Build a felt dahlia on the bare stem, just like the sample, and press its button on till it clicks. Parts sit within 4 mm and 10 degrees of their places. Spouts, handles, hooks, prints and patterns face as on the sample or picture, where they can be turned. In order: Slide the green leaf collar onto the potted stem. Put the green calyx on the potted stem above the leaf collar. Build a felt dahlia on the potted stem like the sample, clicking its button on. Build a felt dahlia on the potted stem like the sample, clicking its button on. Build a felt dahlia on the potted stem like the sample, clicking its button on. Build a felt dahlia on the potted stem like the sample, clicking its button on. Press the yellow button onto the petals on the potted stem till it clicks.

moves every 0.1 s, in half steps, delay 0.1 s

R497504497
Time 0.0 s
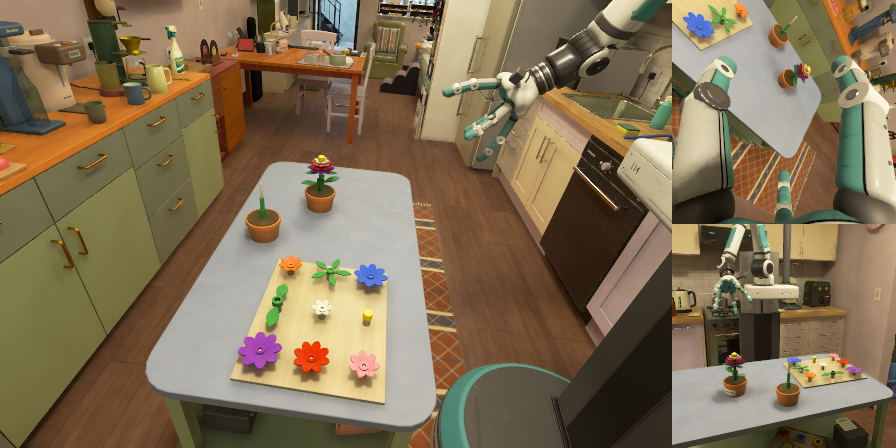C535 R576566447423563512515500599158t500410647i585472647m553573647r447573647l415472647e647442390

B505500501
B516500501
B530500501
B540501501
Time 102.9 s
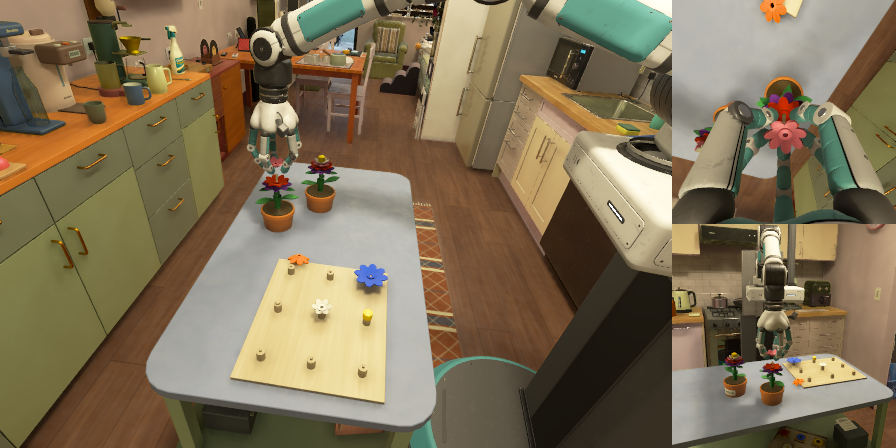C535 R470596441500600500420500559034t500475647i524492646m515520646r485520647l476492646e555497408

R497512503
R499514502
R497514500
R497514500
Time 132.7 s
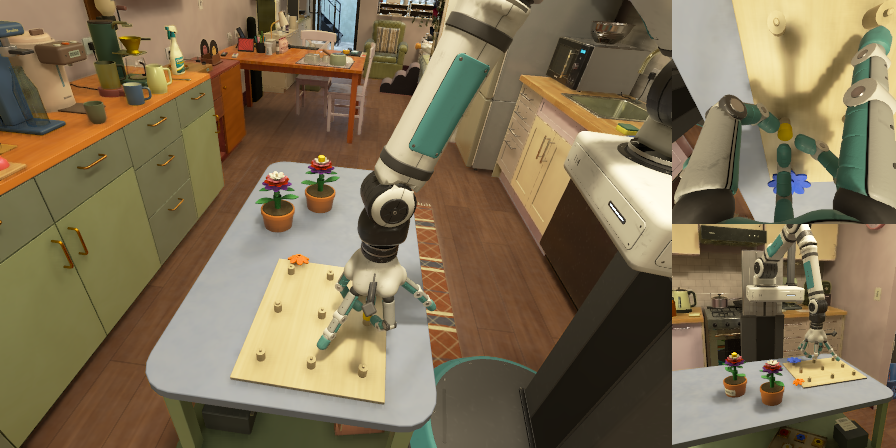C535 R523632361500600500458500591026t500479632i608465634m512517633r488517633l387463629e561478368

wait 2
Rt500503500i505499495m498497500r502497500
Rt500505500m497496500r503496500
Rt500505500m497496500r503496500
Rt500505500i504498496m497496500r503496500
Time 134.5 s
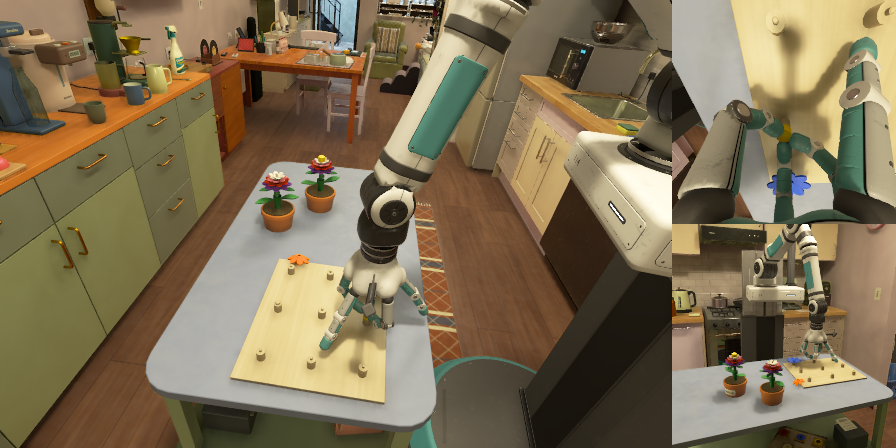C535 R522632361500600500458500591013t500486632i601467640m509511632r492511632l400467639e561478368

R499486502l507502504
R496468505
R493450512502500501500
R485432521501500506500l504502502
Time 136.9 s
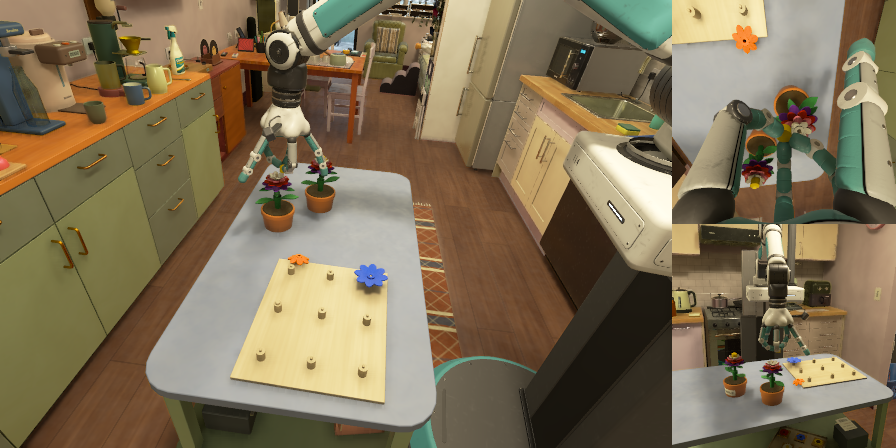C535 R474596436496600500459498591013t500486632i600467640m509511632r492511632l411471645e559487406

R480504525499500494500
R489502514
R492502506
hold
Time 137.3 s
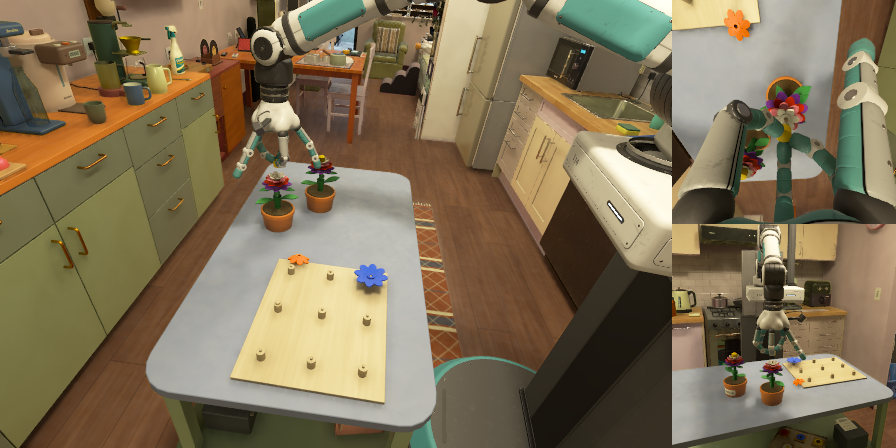C535 R470596441500600500458500591013t500486632i600467640m509511632r492511632l411471645e555496409

R496504502
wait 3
R493504502
hold
hold
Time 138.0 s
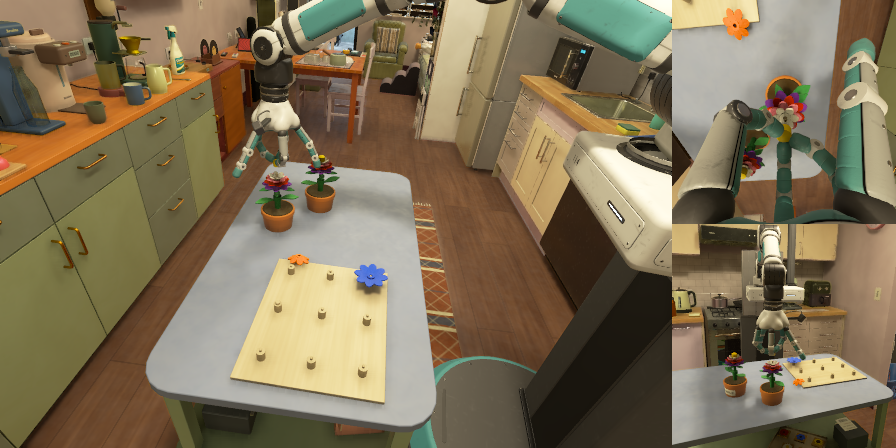C535 R470596442500600500458500591013t500486632i600467640m509511632r492511632l411471645e555497409

hold
R496508502
R494512501
R494516501t500512490m492492492r506491492
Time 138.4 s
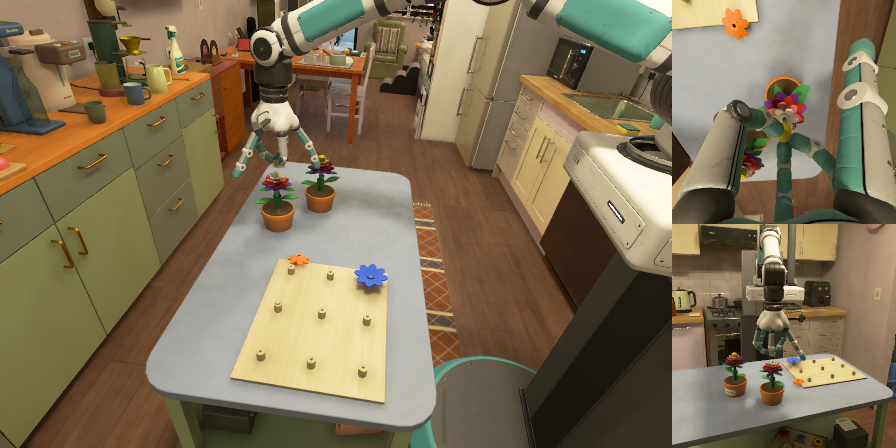C535 R470597441500600500458500591013t500486632i600467640m509511632r492511632l411471645e555497409

R493518499
R496518499
R496518499
R496514505
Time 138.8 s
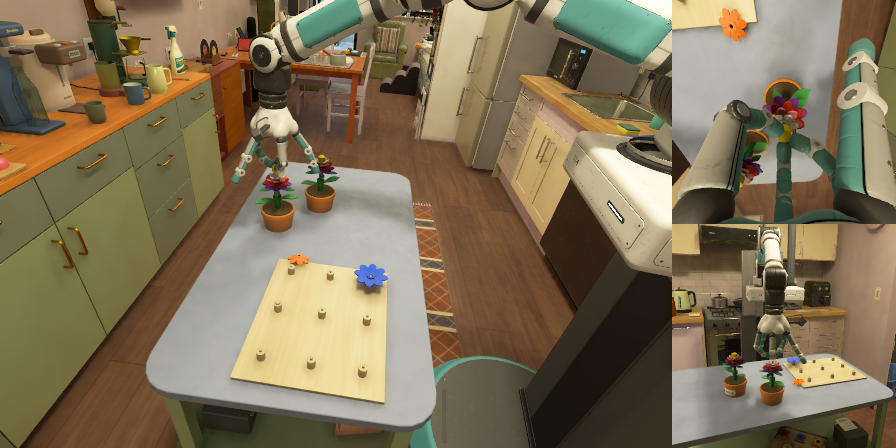C535 R469600441500600500458500591013t500486632i600467640m508512632r492511632l411471645e554499409

R495512506
R496510505
R497510503
hold
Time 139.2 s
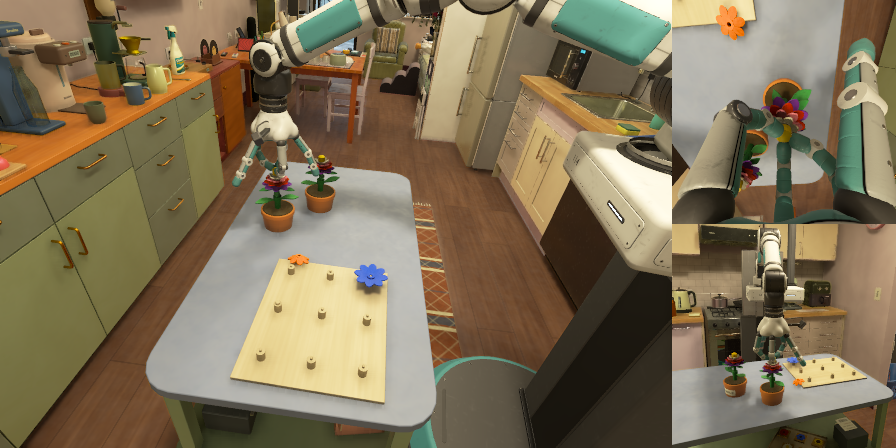C535 R469601441500600500458500591013t500486632i600467640m508512632r492511632l411471645e554500409

R495508503
hold
hold
R496502502
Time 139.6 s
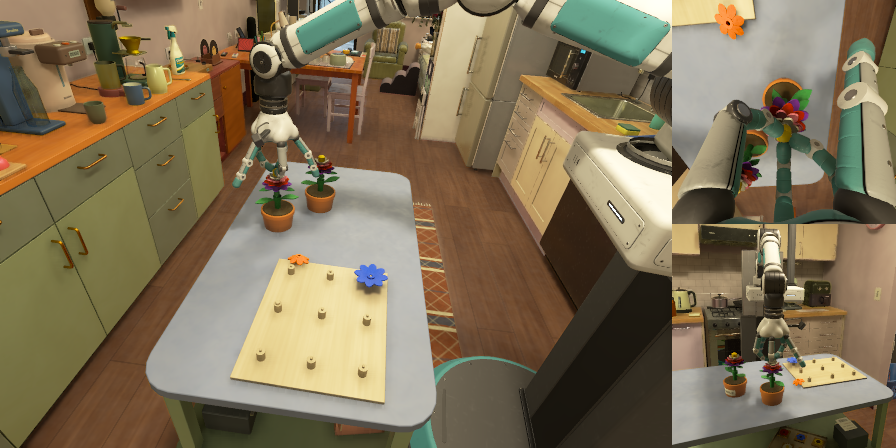C535 R469602442500600500458500591013t500486632i600467640m508512632r492511632l411471645e554501409

hold
R496504502
R496506502
R496510502
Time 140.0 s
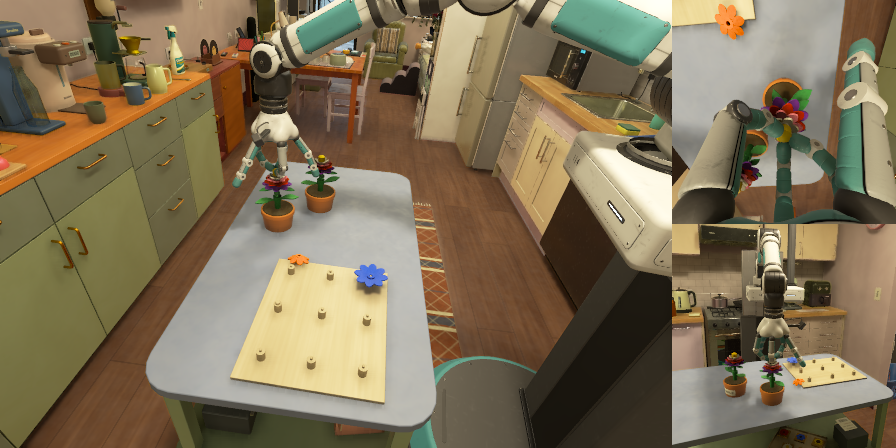C535 R469602441500600500458500591013t500486632i600467640m508512632r492511632l411471645e554500409

R496514502
R496518502
R496520502
R496526502
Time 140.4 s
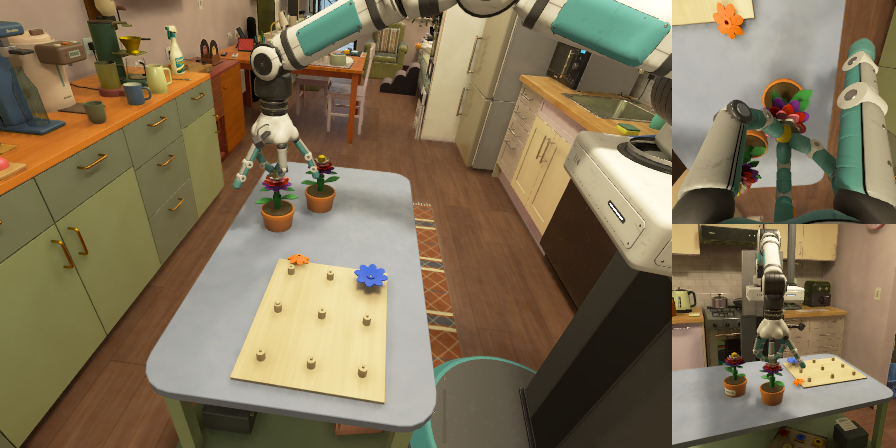C535 R469603442500600500458500591013t500486631i600467640m508512632r491512632l411471645e554501409

R496528502
R496530502t500511492m494490492r507490492
hold
hold
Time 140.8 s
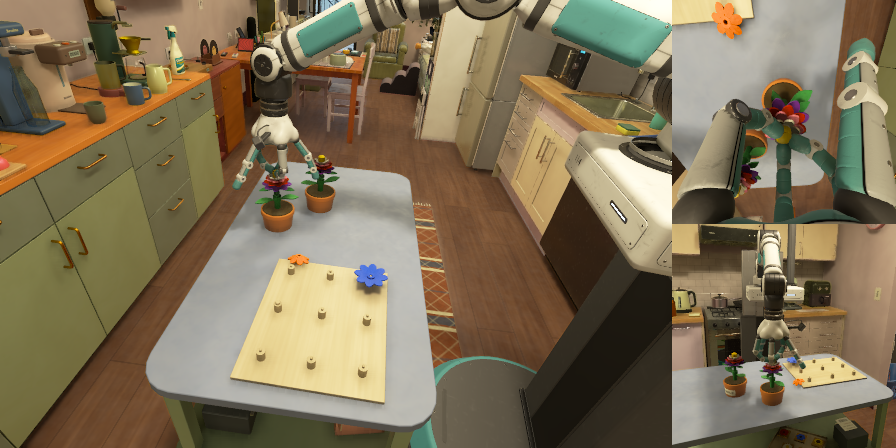C535 R469603442500600500458500591013t500485630i600467640m508512631r491512631l411471645e553502409

R497524500
R497516500
R497508500
R497500500
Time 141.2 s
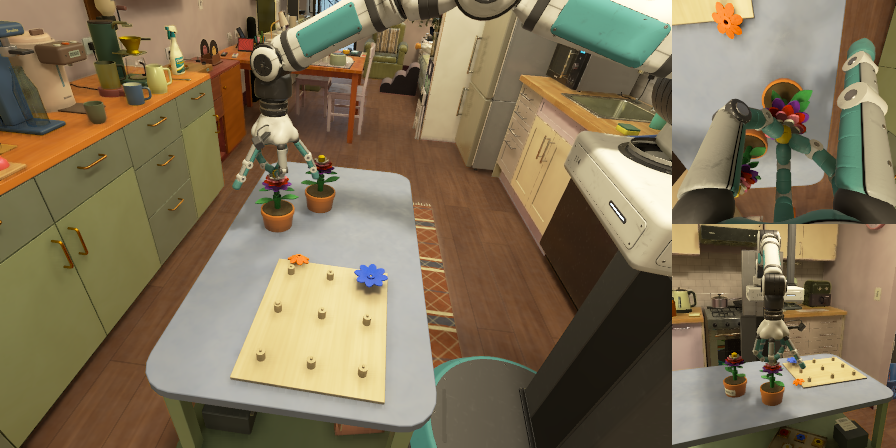C535 R469603442500600500458500591013t500486631i600467640m508511631r491512631l411471645e553502409

R497494500
R496490502
hold
hold
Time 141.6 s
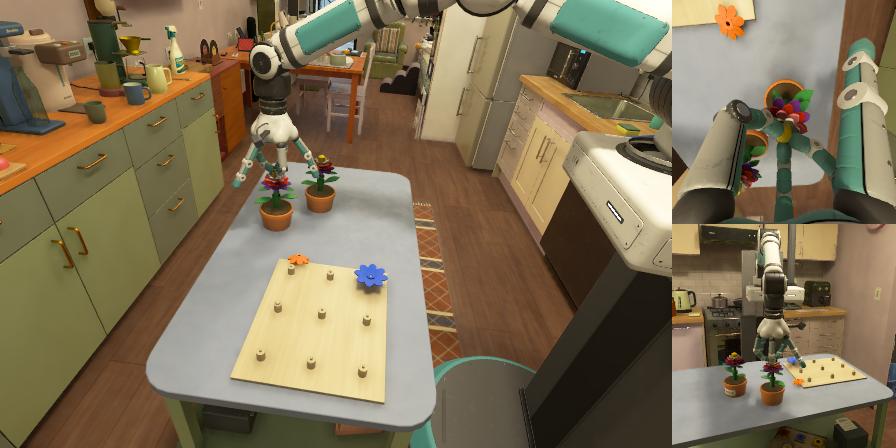C535 R469602441500600500458500591012t500486632i600467640m508511632r492511632l411471645e554501409

hold
hold
R496500502
hold
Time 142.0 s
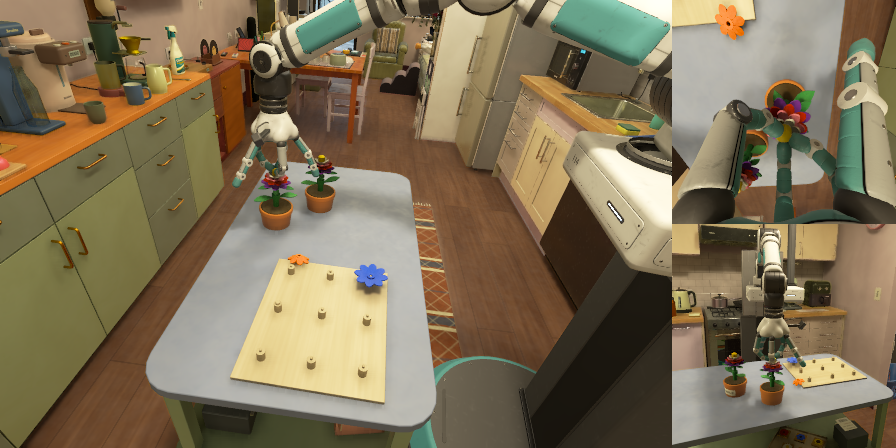C535 R469602441500600500458500591012t500486632i600467640m508511632r492512632l411471645e554500409

R496500502
hold
hold
hold
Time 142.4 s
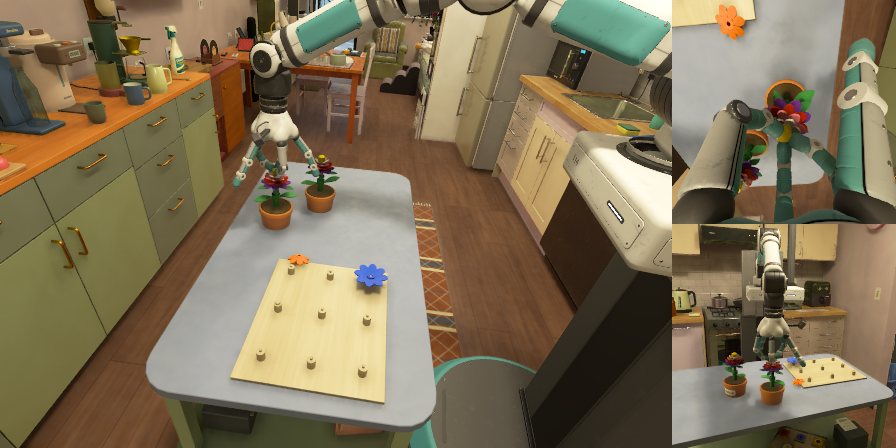C535 R469602441500600500458500591012t500486632i600467640m508511632r492512632l411471645e554500409

Rt500512490m493491491
hold
hold
R496504502
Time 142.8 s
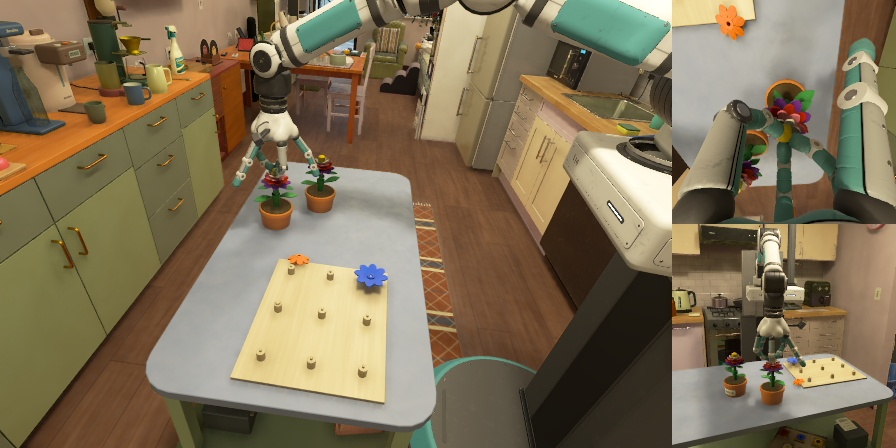C535 R469601441500600500458500591012t500486632i600467640m508511632r492512632l411471645e554500409

R496506502
R496506502
R496506502
hold
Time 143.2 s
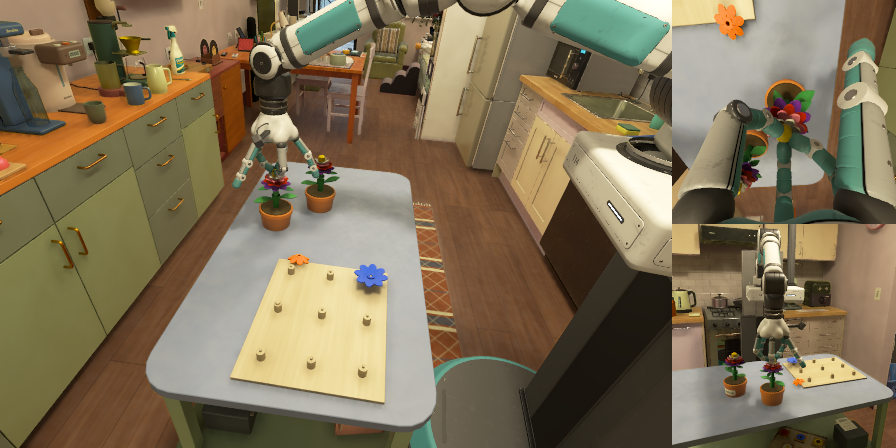C535 R469602441500600500458500591012t500486632i600467640m508511632r492512632l411471645e554501409

hold
hold
hold
hold
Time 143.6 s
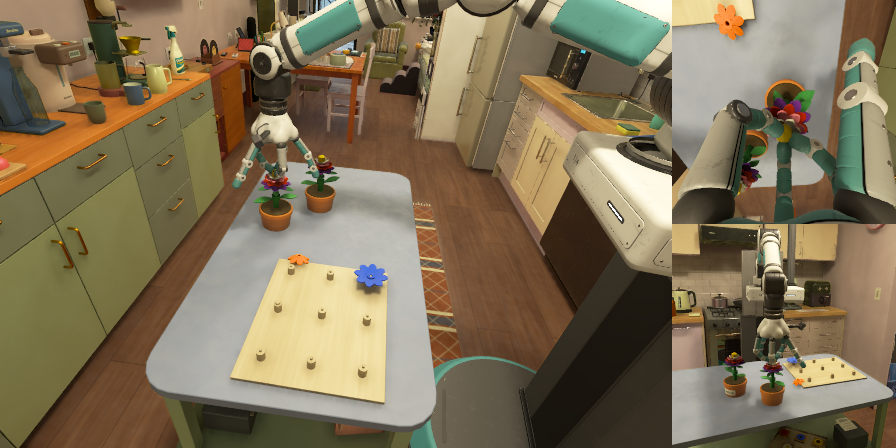C535 R469602441500600500458500591012t500486632i600467640m508511632r492512632l411471645e554501409

Rt500507495m496495495r504494495
Rt500501500m500499500r500499500
Rt500499500m500501500r500501500
Rm500501500r499501500
Rt500499499m500501499
Rt500498499m501501499r499501499
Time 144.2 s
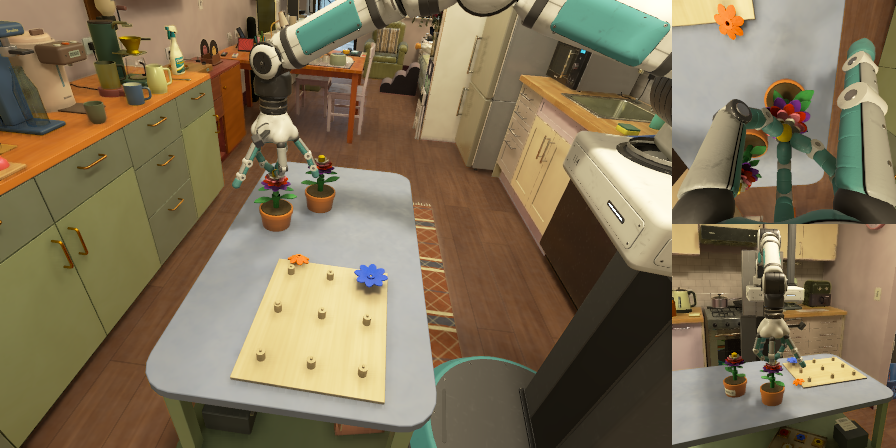C535 R469602441500600500458500591015t500485632i600467640m509513633r491513633l411471645e554501409

R497504503t500495500m503504499r497504499
Rt500492501i506498495m506507500r495506500l489496494
Rt500493501i509497493m506507500r495506501l487496492
Ri507498495m503504501r497504501l484495489
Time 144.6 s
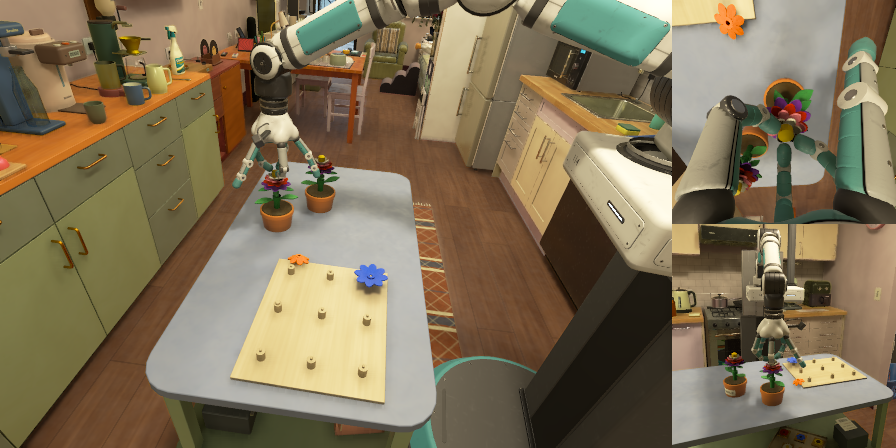C535 R470602441500600500458500591029t500477632i603466638m514519632r487518632l403469641e554500409

Rt500498500l488496491
Ri504499496l489496492
Ri506498495l492497494
hold
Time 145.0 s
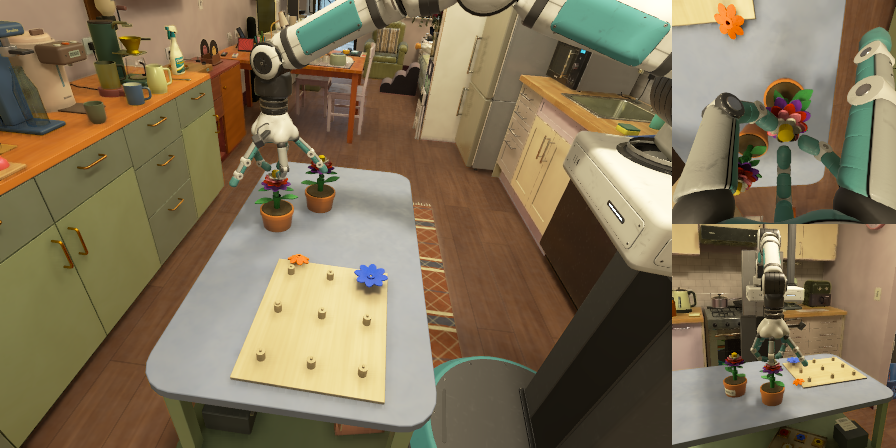C535 R469602441500600500458500591033t500476632i609465633m515520633r486520633l389464631e554501409

hold
hold
R496500502i501500499
R496494502
R496484502
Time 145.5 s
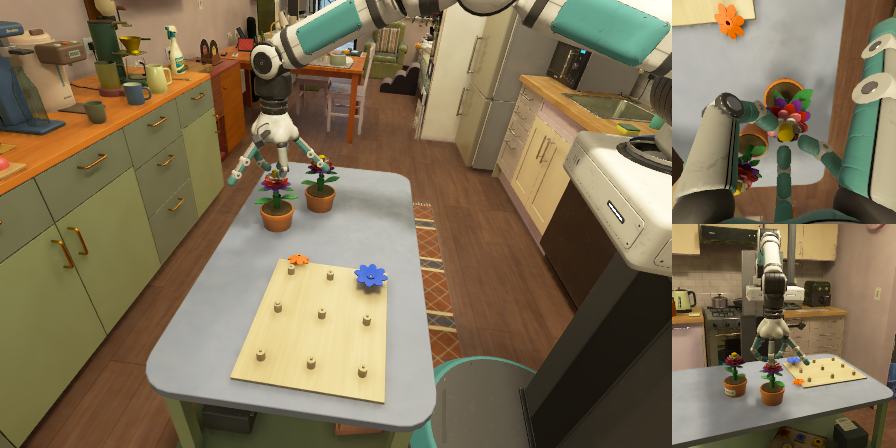C535 R469602441500600500458500591033t500476632i612463630m515520633r486520633l387463629e554500409

R496476502
R496474502
R496480502
R495488503
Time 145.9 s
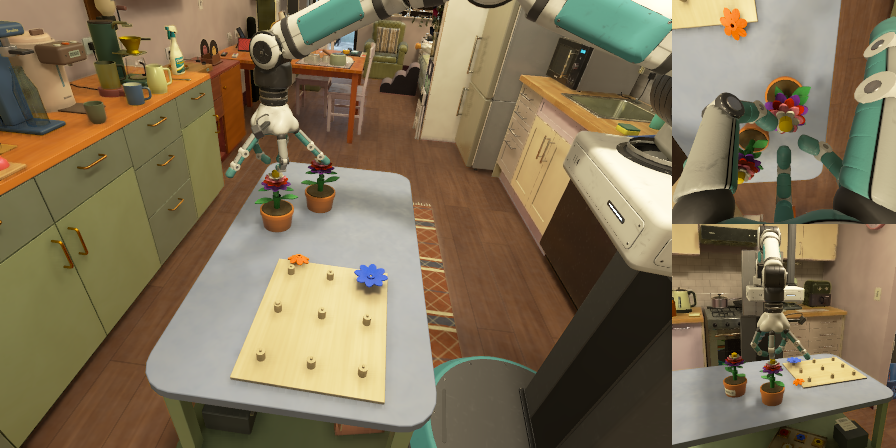C535 R470597441500600500458500591033t500476632i613463629m515520633r486520633l387463629e555497409

hold
hold
R496504502
hold
R498504499
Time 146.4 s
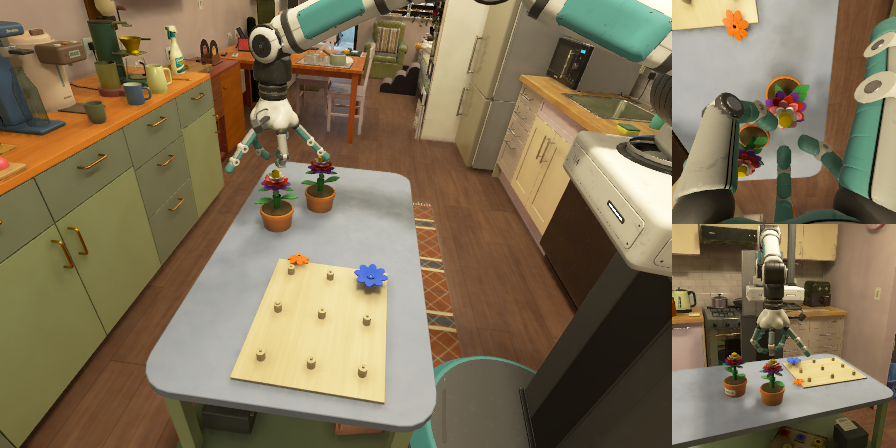C535 R469595441500600500458500591033t500476632i613463629m515520633r486520633l387463629e555497409

R502504491500498500500
R508504478502496501500
R515504463503494503500
R521502450503492503500
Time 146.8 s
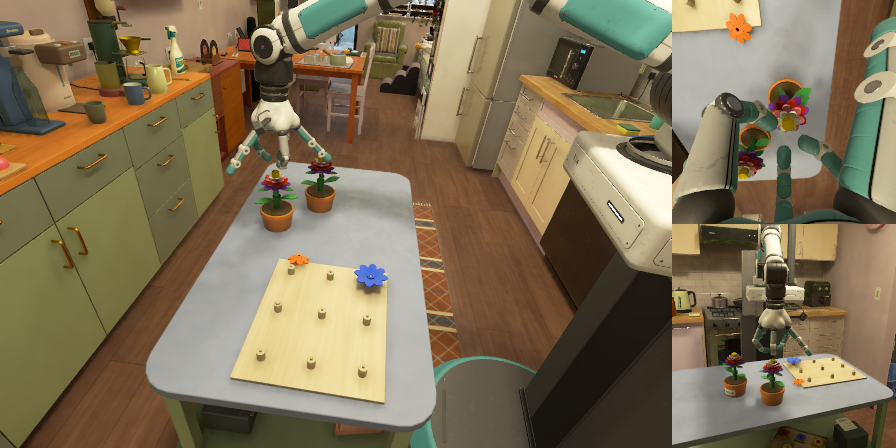C535 R471595438499600501457499590033t500476632i613463629m515520633r486520633l387463629e557491406

R527504439502490504500
R532514433502490504500
R533532429502490504500
R533550429502490501500
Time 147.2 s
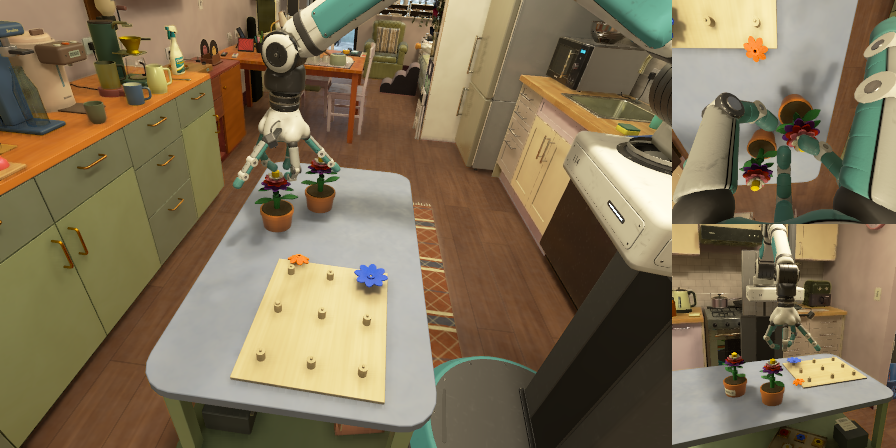C535 R478597424496600503450496587033t500476632i613463629m515520633r486520633l387463629e560481398

R532568430502490501500
R528578435502490504500
R526584443502490504500
R520582457503492503500
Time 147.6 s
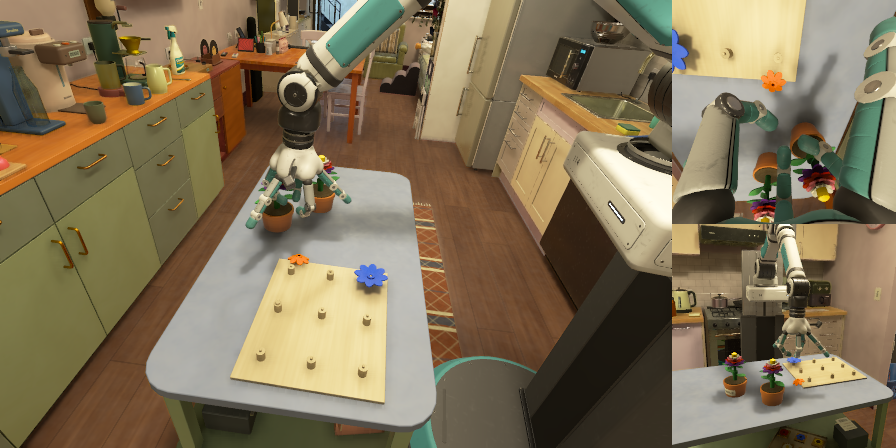C535 R484611408493600504444493582033t500476632i613463629m515520633r486520633l387463629e559481392

R514578470502496501500
R506564484499498502500
R502548494
R499530502
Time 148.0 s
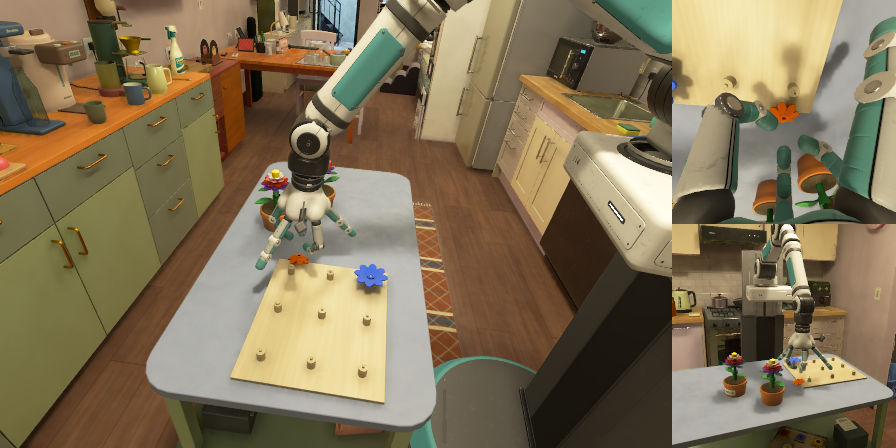C535 R487625402492600505442491581033t500476632i613463629m515520633r486520633l387463629e555487390

hold
hold
hold
hold
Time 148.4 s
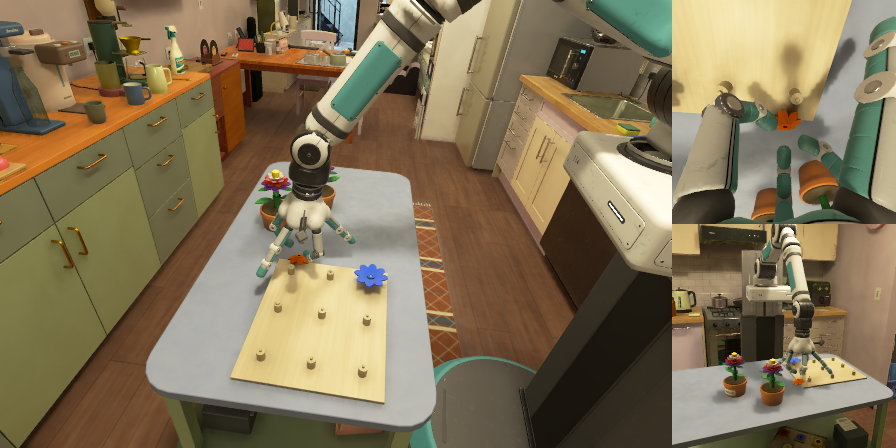C535 R487628402492600505441491581033t500476632i613463629m515520633r486520633l387463629e554489391

hold
R499504502
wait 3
R497506503
R497512503
R497518503
R499524502
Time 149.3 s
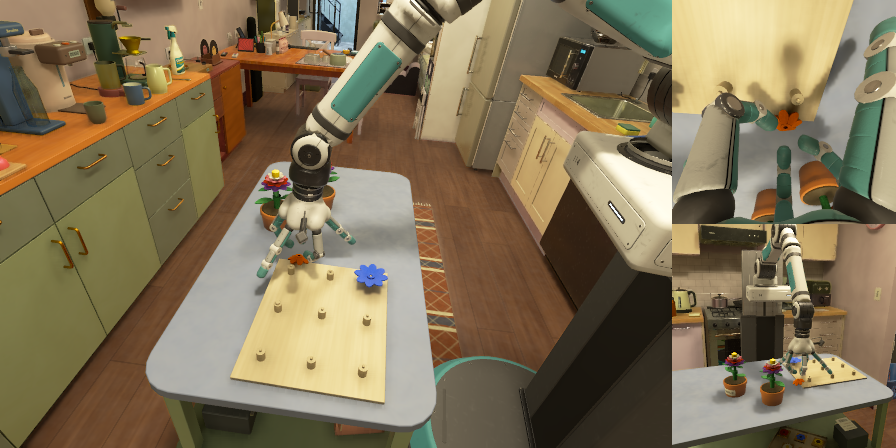C535 R488629402492600505441491581033t500476632i613463629m515520633r486520633l387463629e554489391

R499528502
R499530502
R497528503
R497524503
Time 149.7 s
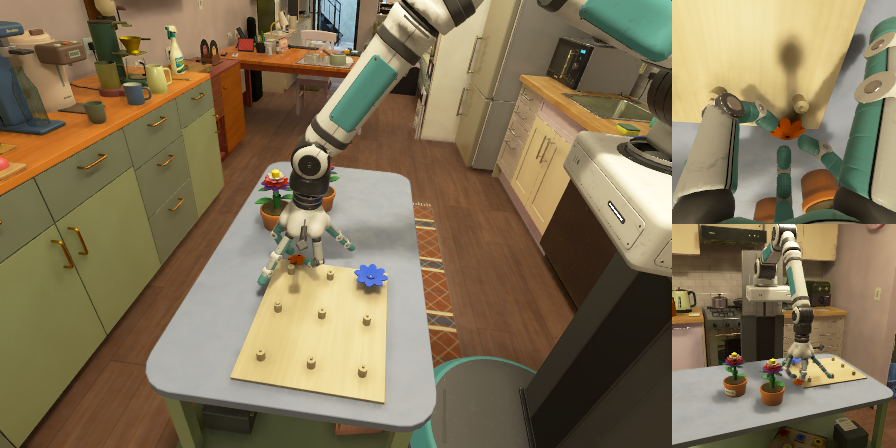C535 R488634402492600505441491581033t500476632i613463629m515520633r486520633l387463629e552493391

R497520503
R499516502
hold
hold
